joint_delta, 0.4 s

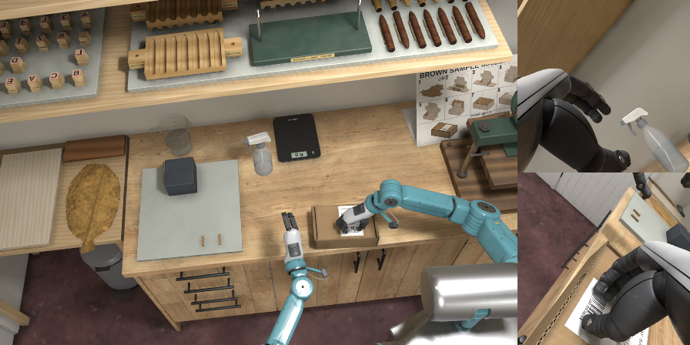R joints 63 22 -61 87 68 -67 -13, 508 -18 89, -2 1 -100, 40 92 0, 30, tips 15 25 124, 21 69 126, 4 69 125. L joints 37 50 -54 114 137 38 -85, 577 185 194, 84 -21 -50, -49 12 -87, 51, tips 15 -14 124, 22 -80 125, 4 -79 125. Torso joints 384. Base. Camera -90 483 1676, 51 -17 -84, -43 -90 -8

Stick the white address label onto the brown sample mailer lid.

R490495496486496512489501t500499500i500500500m500500500 L501499500497500498501501t500500500m500501500 B500500500
